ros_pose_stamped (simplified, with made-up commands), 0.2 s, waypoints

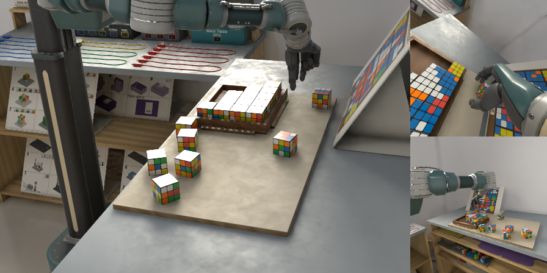R 628 3 95, -1 0 -100, 1 100 0, 51, tips 15 14 124, 24 80 126, 7 80 126, -10 40 66, -21 39 59. Base. Camera 942 -1360 657, -35 82 -46, 93 36 -6
pose: {position: {x: 0.6277, y: 0.0027, z: 0.0947}, orientation: {x: -0.004, y: -1.000, z: 0.002, w: 0.006}}
gripper: {position: 0.0510}
thumb: {thumb_x: 0.0149, thumb_y: 0.0140, thumb_z: 0.1244}
index: {index_x: 0.0241, index_y: 0.0799, index_z: 0.1258}
middle: {middle_x: 0.0066, middle_y: 0.0802, middle_z: 0.1257}
ring: {ring_x: -0.0102, ring_y: 0.0399, ring_z: 0.0663}
little: {little_x: -0.0212, little_y: 0.0394, little_z: 0.0591}
base: {forward: 0.0000, left: 0.0000, turn_left: 0.000}

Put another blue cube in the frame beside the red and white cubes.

pose: {position: {x: 0.6679, y: 0.0292, z: 0.0887}, orientation: {x: -0.010, y: -1.000, z: 0.003, w: 0.002}}
gripper: {position: 0.0514}
thumb: {thumb_x: 0.0150, thumb_y: 0.0143, thumb_z: 0.1244}
index: {index_x: 0.0240, index_y: 0.0801, index_z: 0.1258}
middle: {middle_x: 0.0066, middle_y: 0.0803, middle_z: 0.1257}
ring: {ring_x: -0.0102, ring_y: 0.0403, ring_z: 0.0661}
little: {little_x: -0.0213, little_y: 0.0395, little_z: 0.0584}
base: {forward: 0.0000, left: -0.0001, turn_left: 0.000}
